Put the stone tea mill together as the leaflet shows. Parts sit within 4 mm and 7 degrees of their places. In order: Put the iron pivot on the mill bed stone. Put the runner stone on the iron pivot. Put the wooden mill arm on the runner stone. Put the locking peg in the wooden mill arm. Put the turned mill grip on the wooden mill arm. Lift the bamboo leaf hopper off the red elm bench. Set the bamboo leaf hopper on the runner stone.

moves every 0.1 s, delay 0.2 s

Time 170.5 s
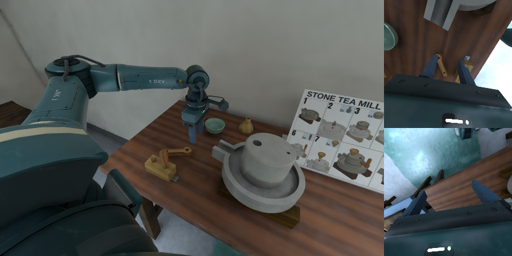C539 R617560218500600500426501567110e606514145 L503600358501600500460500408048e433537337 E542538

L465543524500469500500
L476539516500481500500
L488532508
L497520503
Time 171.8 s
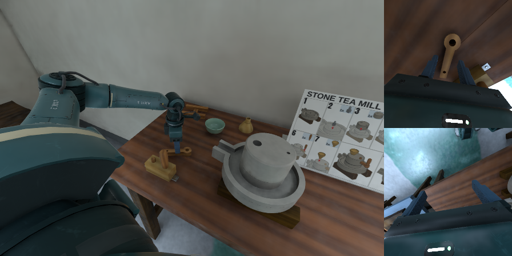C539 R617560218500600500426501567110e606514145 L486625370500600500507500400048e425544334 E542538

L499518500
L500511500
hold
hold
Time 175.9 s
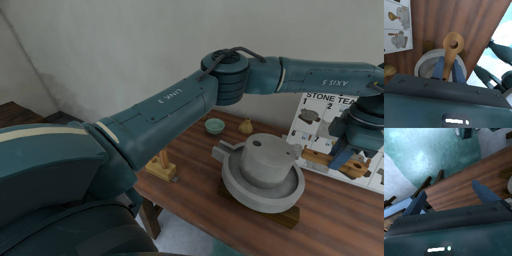C539 R617560218500600499426501567110e606514145 L592587313499600500453499412020e518532320 E542538

L499509501
hold
hold
hold
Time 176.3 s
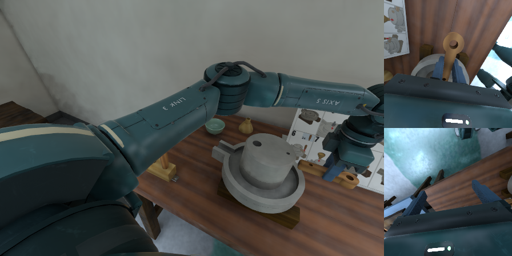C539 R617560218500600500426501567110e606514145 L592594313500600500453500412020e518535320 E542538

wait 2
L499500500
L497500500
L495500501
L494500501
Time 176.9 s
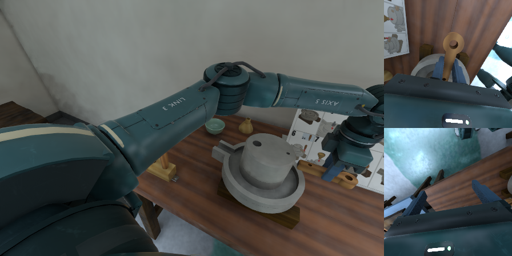C539 R617560218500600500426501567110e606514145 L592594313500600500453500412020e517535321 E542538

L494500501
L495500502
L495500503
L495500502
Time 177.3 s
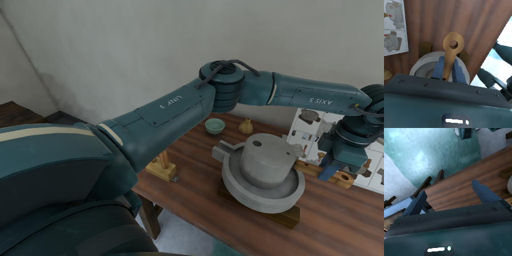C539 R617560218500600500426501567110e606514145 L590594313500600500453500412020e516535322 E542538

L495500502
L495500503
L494500503
L494499502
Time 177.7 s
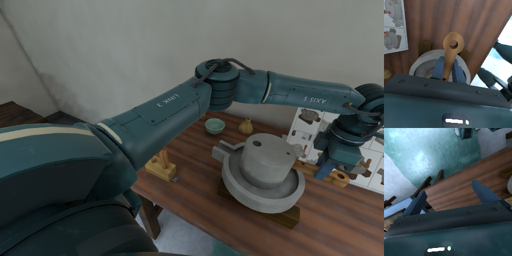C539 R617560218500600500426501567110e606514145 L587594315500600500453500412020e513535325 E542538

L495499503
L495500503
L495500503
L495500503
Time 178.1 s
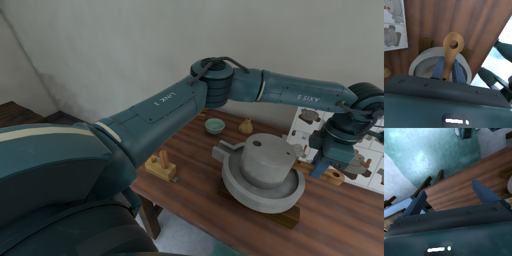C539 R617560218500600500426501567110e606514145 L585594316500600500453500412020e511534326 E542538

L495499503
L495499502
L495499502
L495500503
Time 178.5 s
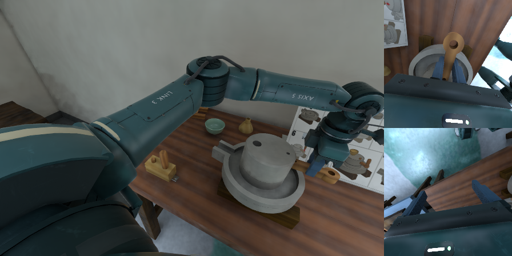C539 R617560218500600500426501567110e606514145 L583594317500600500453500412020e509534328 E542538

L494500503
L494500502
L495499502
L495499503
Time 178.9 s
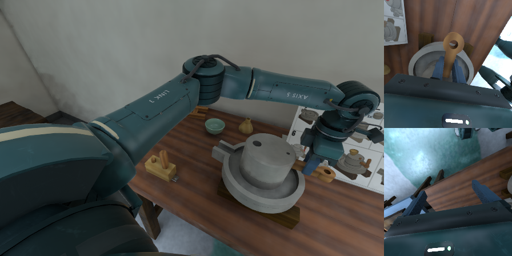C539 R617560218500600500426501567110e606514145 L581594318500600500453500412020e507534329 E542538

L495500503
L495500503
L496500502
hold
